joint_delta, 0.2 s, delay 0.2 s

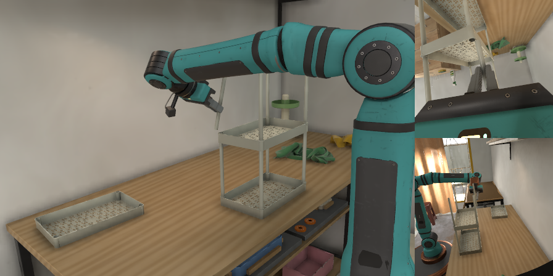R joints 7 -5 102 -53 96 103, 548 -237 319, -27 -77 -58, 95 -33 0, 11. Base. Camera -16 685 518, 53 -81 -26, -84 -54 -4

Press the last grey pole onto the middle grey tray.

R502488521500493506489 B500500500
